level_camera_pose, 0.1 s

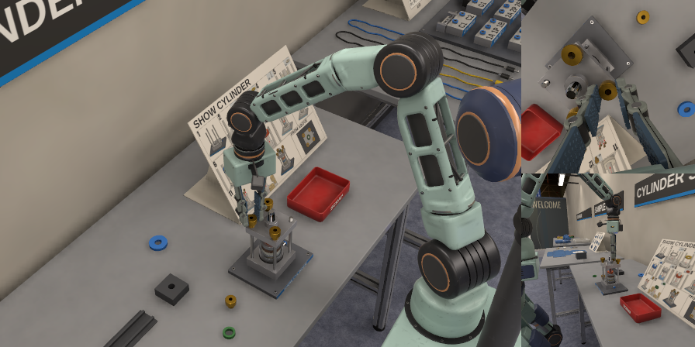R -29 1105 1077, 0 100 -1, -89 0 -46, 24. Camera 1289, -1 67 74, 100 1 0
R493776519500600499411500454024

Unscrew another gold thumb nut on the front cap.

R493776519500600499412500453014
